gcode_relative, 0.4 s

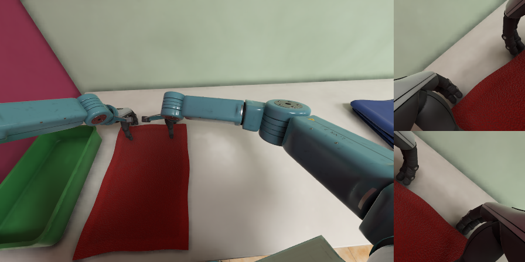R 628 -45 816, 0 9 -100, 98 -21 -2, 69, tips 15 5 125, 21 89 126, 4 89 125. L 664 112 816, -3 -8 -100, -98 21 1, 69, tips 15 -4 124, 21 -89 126, 4 -89 125. Base. Head -16 48. Camera 171 -22 1293, 64 -18 -74, -28 -96 0

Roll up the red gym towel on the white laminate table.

T1 G91 G1 X-0.1 Y-0.6 Z-2.4 A0.0 B0.0 C0.0 S71.3
T1 M100 (thumb) -0.2 -1.6 0.0
T1 M100 (middle) 0.4 2.6 0.5
T2 G91 G1 X-0.1 Y0.7 Z-2.0 A0.2 B0.3 C0.0 S69.7
T2 M100 (middle) 1.4 -0.7 0.2
